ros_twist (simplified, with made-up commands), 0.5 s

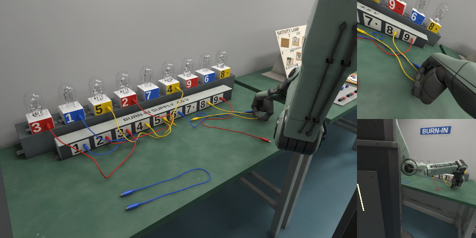R 194 -568 3, 11 9 -99, 63 -77 0, 0, tips 22 46 129, 26 62 131, 8 54 76, -14 52 68. Base. Camera 146 427 554, 33 -79 -51, -92 -39 0

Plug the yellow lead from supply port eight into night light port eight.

twist: {linear: {x: 0.024, y: 0.014, z: 0.015}, angular: {x: 0.00, y: 0.00, z: 0.00}}
gripper: {position: 0.013}
thumb: {thumb_x: -0.003, thumb_y: -0.041, thumb_z: 0.009}
index: {index_x: -0.007, index_y: 0.049, index_z: 0.008}
middle: {middle_x: 0.000, middle_y: -0.002, middle_z: 0.020}
ring: {ring_x: 0.001, ring_y: -0.006, ring_z: 0.025}
cmd_vel: {linear: {x: 0.000, y: 0.000}, angular: {z: 0.000}}
